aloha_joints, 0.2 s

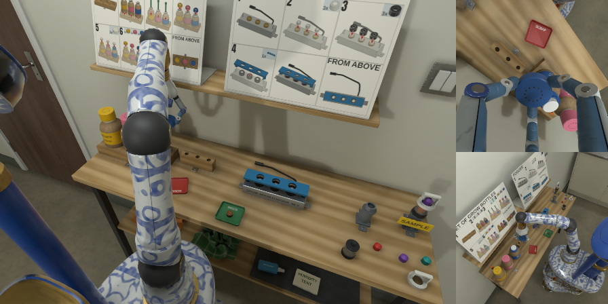R joints -14 12 16 73 -4 95 -76, 438 191 242, 1 0 -100, -26 97 0, 50, tips 0 -30 145, 29 18 146, -30 18 146. Torso joints 362. Base. Camera -172 -266 747, 70 28 -66, 37 -93 0
[-0.252, 0.207, 0.276, 1.270, -0.061, 1.663, -1.319, 0.35, 0.000, -0.030, 0.145, 0.029, 0.018, 0.146, -0.030, 0.018, 0.146, 0.362, 0.000, 0.000, 0.000]

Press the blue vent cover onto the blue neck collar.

[-0.249, 0.205, 0.275, 1.272, -0.059, 1.663, -1.322, 0.25, 0.000, -0.002, 0.132, -0.008, -0.003, 0.124, 0.008, -0.003, 0.124, 0.362, 0.000, 0.007, 0.000]
